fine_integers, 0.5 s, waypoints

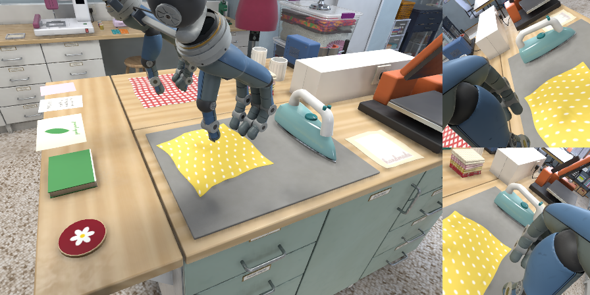R 696 -24 1051, 2 3 -100, 86 -52 0, 43, tips 27 40 198, 37 109 199, 7 110 200, -22 110 194. L 856 202 1052, -2 -3 -100, -77 63 0, 43, tips 27 -40 198, 37 -109 199, 7 -110 199, -22 -110 194. Camera 167 -178 1382, 78 24 -58, 33 -94 5
69599,-2376,105130,-27243,-15351,-454,4292,2685,4037,19771,3679,10873,19946,720,10964,19961,-2186,11033,19371,85551,20184,105159,13321,-28094,303,4344,2660,-4022,19774,3684,-10928,19937,735,-10983,19941,-2183,-11045,19367

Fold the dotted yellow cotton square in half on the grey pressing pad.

76795,-2510,92738,-27310,-15392,-498,4389,2675,4041,19775,3676,10889,19968,718,10959,19966,-2188,11028,19375,88480,13797,92762,13311,-28122,383,4368,2673,-3981,19782,3681,-10951,19942,739,-10991,19937,-2186,-11039,19372
